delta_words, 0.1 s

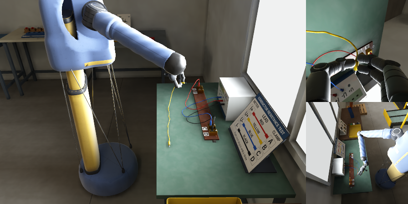R 202 922 1804, 53 78 33, 26 -52 81, 3, tips 0 -15 159, 15 9 160, -15 12 161. Base. Camera 1066, -1 52 86, 100 3 0

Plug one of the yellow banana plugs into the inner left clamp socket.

R right 16 away 7 tipaway 10 cw 11 close 3t500512492i500491495m500489494 B500500500
